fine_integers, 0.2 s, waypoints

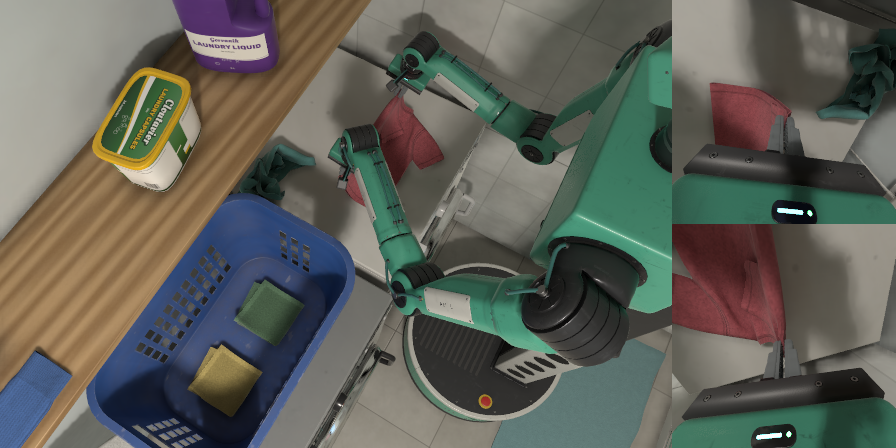R 601 -334 112, 19 -1 -98, 98 -3 20, 4. L 613 -34 114, 21 -1 -98, 98 -2 21, 3. Base. Camera 292 538 1403, 19 -31 -93, -87 -49 -2
60137,-33437,11246,21477,20811,1997,402,61330,-3375,11380,21284,20821,2090,320,0,0,0

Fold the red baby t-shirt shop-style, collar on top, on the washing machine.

59241,-33351,11794,21391,20730,2127,598,60437,-3278,11899,21254,20786,2139,178,108,-58,-10
